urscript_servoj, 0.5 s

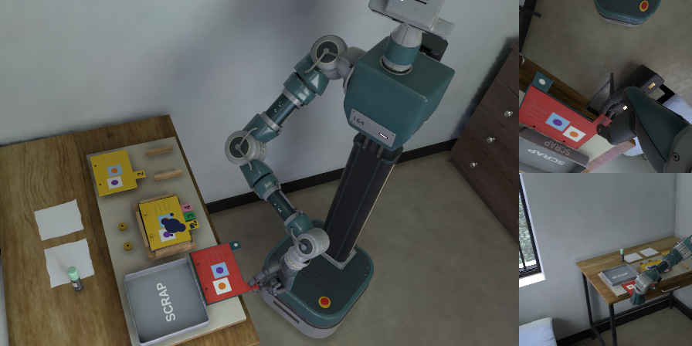R joints 45 16 -89 91 17 -90 -71, 493 -12 773, 82 -43 -38, -33 18 -93, 17, tips 15 30 124, 24 62 125, 6 62 125, -10 41 62, -22 40 56. Torso joints 743. Base. Camera 1039 298 2010, -54 -35 -77, -64 76 10
servoj([0.7914, 0.2711, -1.5499, 1.5863, 0.2925, -1.5745, -1.2373])
rq_move(211)
set_thumb([0.015, 0.030, 0.124])
set_index([0.024, 0.062, 0.125])
set_middle([0.006, 0.062, 0.125])
set_ring([-0.010, 0.041, 0.062])
set_little([-0.022, 0.040, 0.056])
set_torso([0.743])
set_base([0.000, 0.000, 0.0000])

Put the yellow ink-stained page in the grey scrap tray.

servoj([0.7786, 0.2831, -1.5448, 1.6825, 0.3075, -1.6489, -1.2153])
set_thumb([0.015, 0.031, 0.124])
set_ring([-0.010, 0.041, 0.065])
set_little([-0.022, 0.040, 0.058])
set_base([0.000, 0.000, 0.0001])
